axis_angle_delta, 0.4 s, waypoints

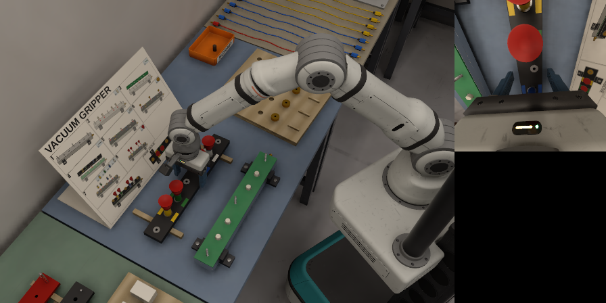R 427 483 56, 0 0 -100, 87 49 0, 72. Base. Camera -238 788 1177, 49 -32 -81, -54 -84 0

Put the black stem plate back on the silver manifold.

position: 0.0 0.0 -2.7; rotation: 0.79 -0.61 -0.06 0.1
base: 0.0 0.0 0.0
